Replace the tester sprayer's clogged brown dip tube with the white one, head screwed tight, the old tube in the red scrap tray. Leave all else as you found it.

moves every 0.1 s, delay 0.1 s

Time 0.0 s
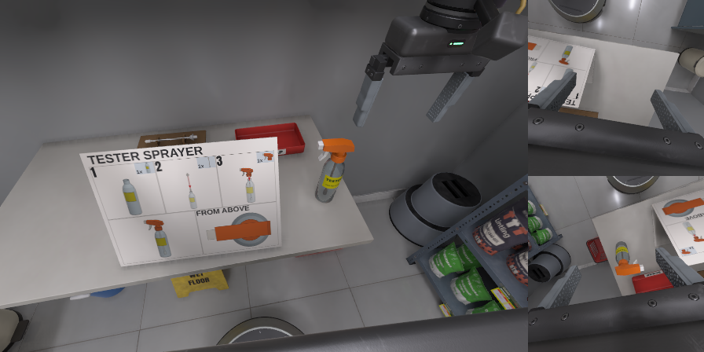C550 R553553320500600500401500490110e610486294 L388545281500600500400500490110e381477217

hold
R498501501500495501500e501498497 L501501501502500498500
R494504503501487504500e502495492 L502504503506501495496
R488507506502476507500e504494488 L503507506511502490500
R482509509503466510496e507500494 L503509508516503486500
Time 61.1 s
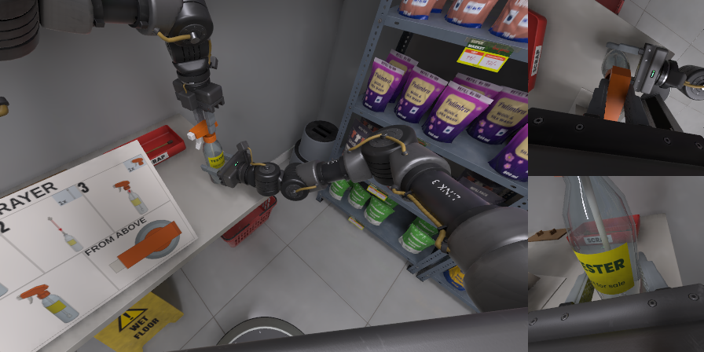C550 R458630371414517549549500587057e570583331 L464596368500600500578500437023e434511313

L501500500500524500500e499502501
L501500500500520500500
L500500500500516500500
L500500499500514499500
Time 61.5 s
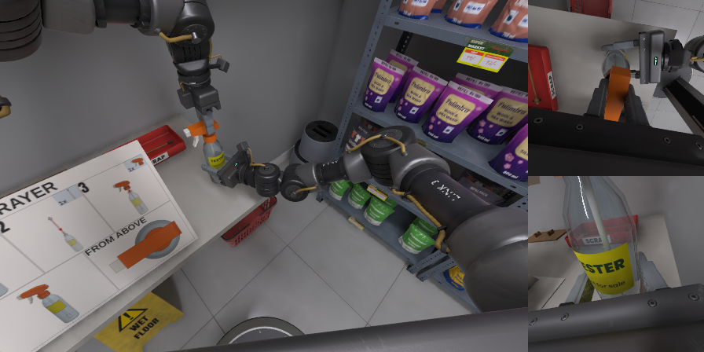C550 R458630372415517550551500586057e569583331 L464596368500600500560500420023e435511314

L500500499500511499500
R500500500500500500500 L500500500500497500500
hold
hold
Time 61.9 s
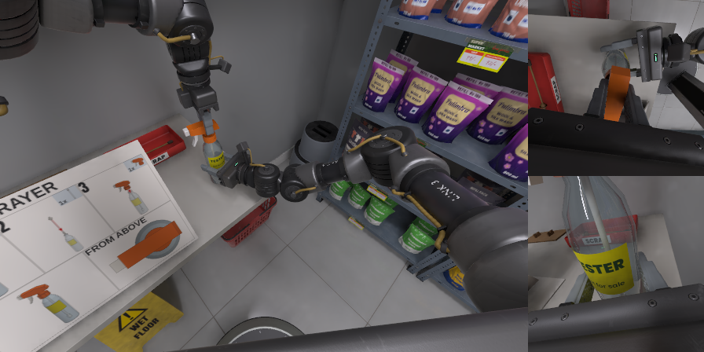C550 R458630371415517550551500586057e570584331 L464596368500600500556500417023e435511313

hold
hold
R500500500500501500527 L500500500500498500527
hold
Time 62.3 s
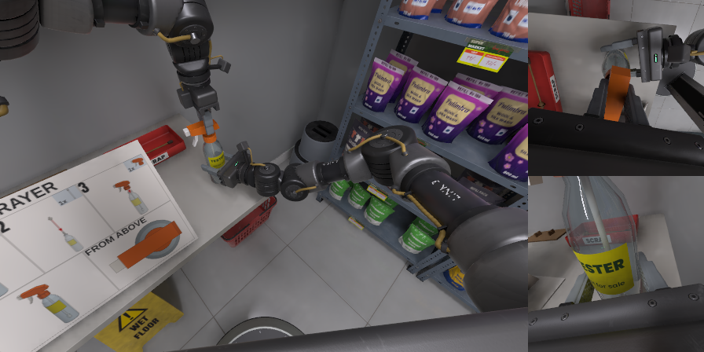C550 R458630372415518550550500586057e570583331 L464596368500600500557500418023e434511313

hold
hold
hold
L500499500500500500500
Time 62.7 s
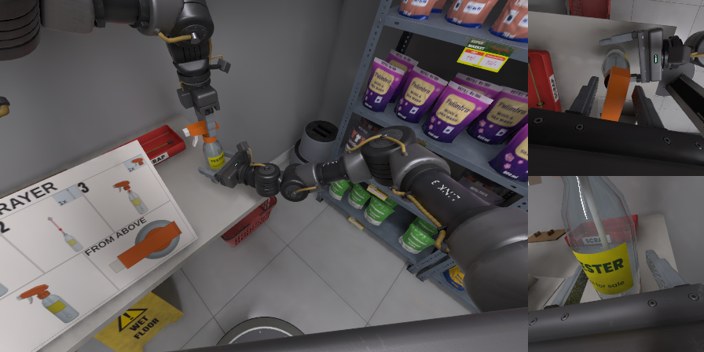C550 R458630372415517550551500586084e570583331 L464596368500600500558500418050e434511313

R502499499500501500503 L500497500
R507498496 L500491500
R515496492500500500505 L500484498
R523494487 L502476494
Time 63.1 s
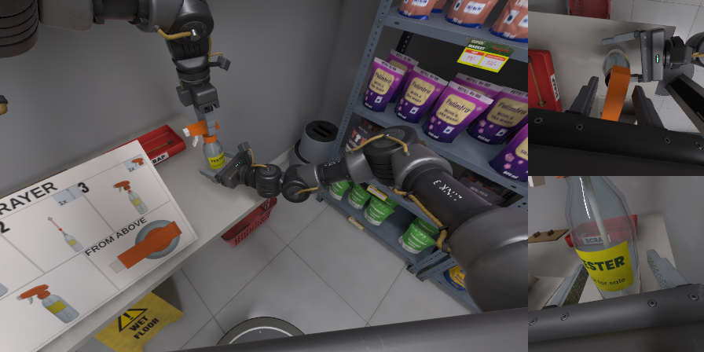C550 R461630370416518551552500586092e573583331 L464593368500600500558500418050e435509312

R529490483500500500503 L504472487
R533485480 L506470478
R535480479e537484498 L508472468
R535476478 L510475461
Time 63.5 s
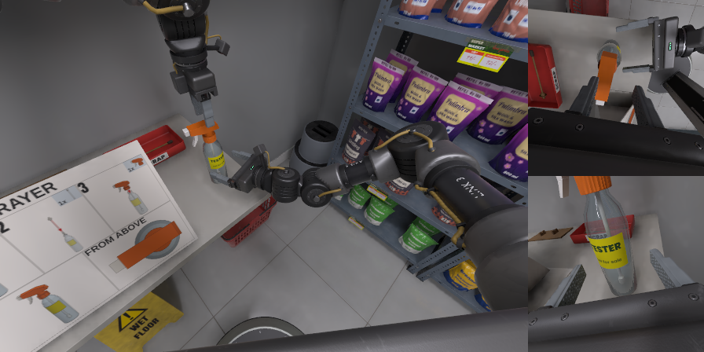C550 R474624362416518551552500585095e586579330 L466582360500600500558500418050e432500307

R532476480e540489492 L510480461
R525480485e535496490 L508485468
R517487490 L506491479
R508493496 L503496490
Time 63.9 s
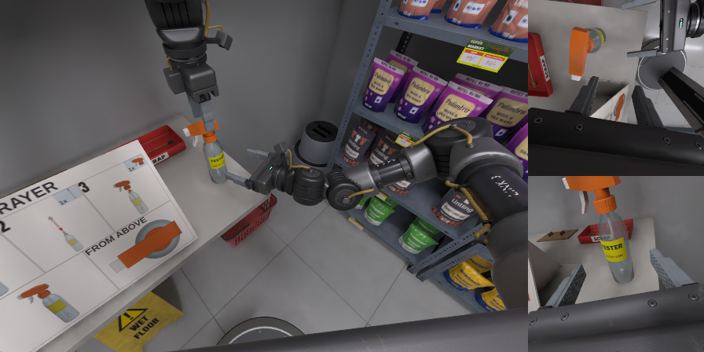C550 R484616356416518551552500585095e599576328 L469575348500600501558501418050e426494302

hold
hold
hold
hold
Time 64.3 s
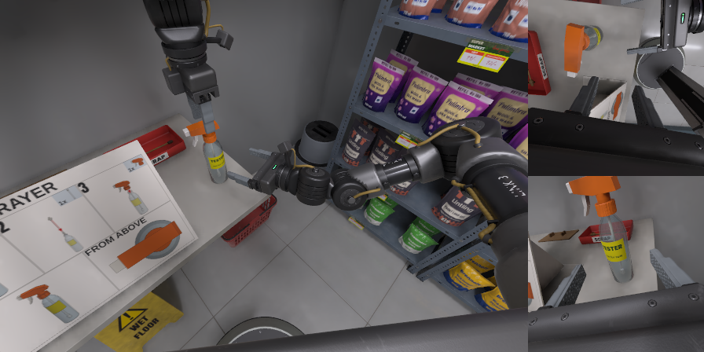C550 R485616356416518551552500586095e600575327 L470575347500600500558500418050e426494302

hold
hold
hold
hold
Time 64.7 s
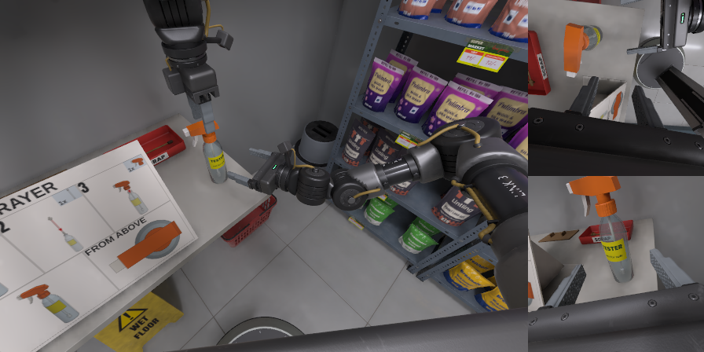C550 R485616356416518551552500586095e600575327 L470575347500600500558500418050e426494302

hold
hold
hold
hold
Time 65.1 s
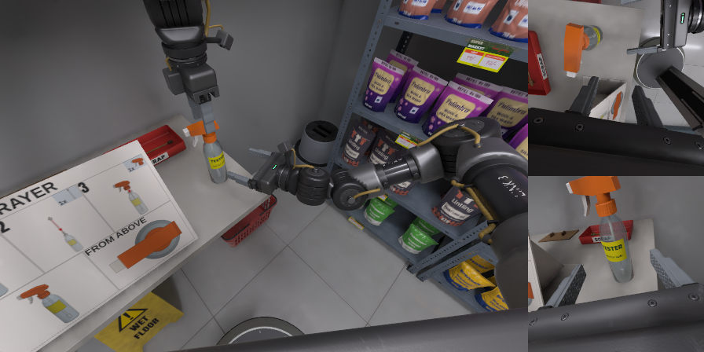C550 R485616356416518551552500586095e600575327 L470575347500600500558500418050e426494302

hold
hold
hold
hold
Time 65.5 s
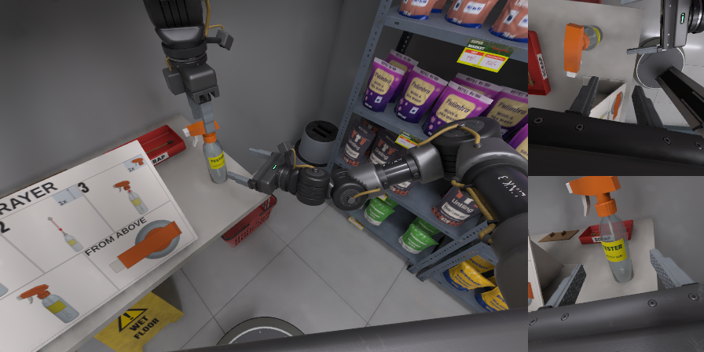C550 R485616356416518551552500586095e600575327 L470575347500600500558500418050e426494302

done
